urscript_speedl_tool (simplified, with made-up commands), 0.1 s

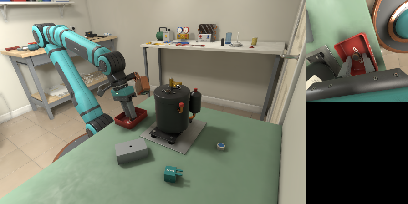R -122 380 627, 23 96 -18, -67 29 69, 33. Camera 407, -3 46 89, 100 7 0

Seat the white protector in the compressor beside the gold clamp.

speedl(in_tool([-0.013, -0.046, -0.139, 0.00, 0.00, 0.00]), a=5)
rq_move(177)
